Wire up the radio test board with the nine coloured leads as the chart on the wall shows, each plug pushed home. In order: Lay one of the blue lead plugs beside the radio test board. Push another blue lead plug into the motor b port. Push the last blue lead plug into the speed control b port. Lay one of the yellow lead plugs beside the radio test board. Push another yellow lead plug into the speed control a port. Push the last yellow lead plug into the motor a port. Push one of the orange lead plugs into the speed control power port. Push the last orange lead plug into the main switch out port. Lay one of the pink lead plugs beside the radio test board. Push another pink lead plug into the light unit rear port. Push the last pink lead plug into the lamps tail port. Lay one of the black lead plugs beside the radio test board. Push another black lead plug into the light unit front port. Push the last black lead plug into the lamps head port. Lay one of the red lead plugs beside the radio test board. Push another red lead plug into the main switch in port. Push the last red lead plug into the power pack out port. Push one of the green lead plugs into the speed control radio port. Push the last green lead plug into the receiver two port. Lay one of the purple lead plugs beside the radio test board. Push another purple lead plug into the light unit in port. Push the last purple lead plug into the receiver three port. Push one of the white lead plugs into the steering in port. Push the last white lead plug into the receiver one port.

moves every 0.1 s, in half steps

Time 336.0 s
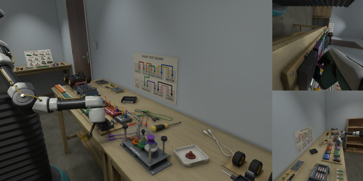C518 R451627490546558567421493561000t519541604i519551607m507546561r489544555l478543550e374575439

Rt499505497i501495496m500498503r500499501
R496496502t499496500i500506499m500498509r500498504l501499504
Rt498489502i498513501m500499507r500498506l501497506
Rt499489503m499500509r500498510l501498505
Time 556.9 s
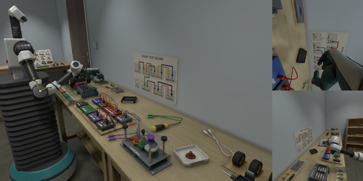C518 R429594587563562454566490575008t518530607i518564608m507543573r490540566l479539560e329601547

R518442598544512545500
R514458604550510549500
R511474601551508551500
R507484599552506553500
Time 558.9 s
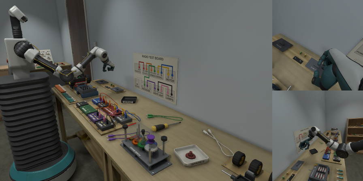C518 R432586643471591528569500572008t518531607i518564608m507543574r490540566l479539560e365580586

B501487500
B501482500
B501478500
B501474500
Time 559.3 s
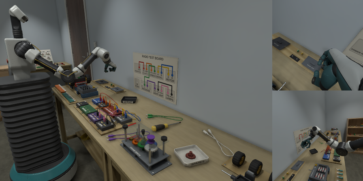C518 R438586636471591528569500572008t518531607i518564608m507543574r490540566l479539560e369580580

B501469500
B501466500
B501462500
B502459500
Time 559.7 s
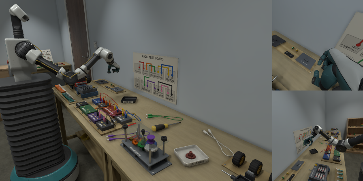C518 R445586626471591528569500572008t518531607i518564608m507543574r490540566l479539560e377580568

B502455501
B502453500
B502449500
B502447500
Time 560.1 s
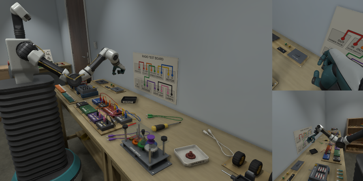C518 R459586608471591528569500572008t518531607i518564608m507543574r490540566l479539560e390580553

B502445501
B503443500
B503442500
B502440500
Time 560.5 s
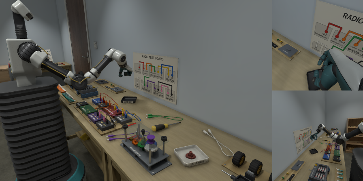C518 R472586591471591528569500572008t518531607i518564608m507543574r490540566l479539560e404580534

B502439501
B503439500
B503439500
B502439500
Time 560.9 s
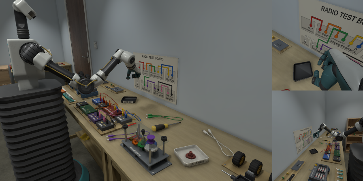C518 R489586568471591528569500572008t518531607i518564608m507543574r490540566l479539560e420580513

B502441500
B502441500
B503443500
B503444501
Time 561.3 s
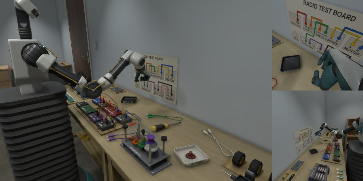C518 R504586548471591528569500572008t518531607i518564608m507543574r490540566l479539560e435580493

B502446501
B502448500
B502450500
B502454500
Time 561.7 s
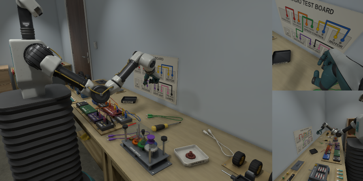C518 R517586531471591528569500572008t518531607i518564608m507543574r490540566l479539560e448580476

B501456500
B501461500
B502464500
B502467500
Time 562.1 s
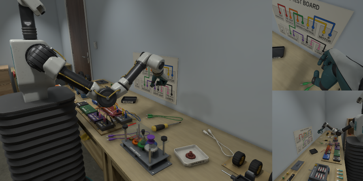C518 R527586518471591528569500572008t518531607i518564608m507543574r490540566l479539560e459580462

B501471500
B501475501
B501480500
B501485500
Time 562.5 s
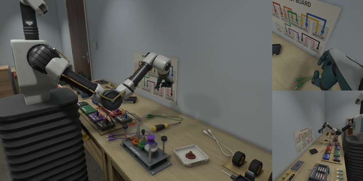C518 R534586510471591528569500572008t518531607i518564608m507543574r490540566l479539560e465580454

B500489500
B500493500
hold
hold
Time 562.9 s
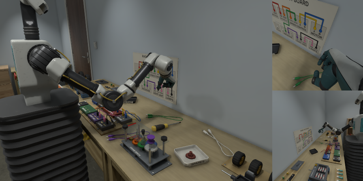C518 R535586508471591528569500572008t518531607i518564608m507543574r490540566l479539560e467580451

hold
R493524508498490501500
R490554516498480501500
R483586526498470501500
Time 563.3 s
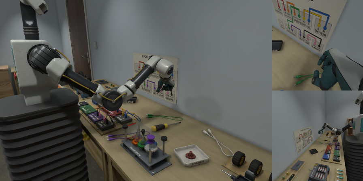C518 R534593510468591525563501578008t518531607i518564608m507543574r490540566l479539560e467581452

R482600531497464499500
R478610533498458501500
R479608535500458500500
R483590528502466499500
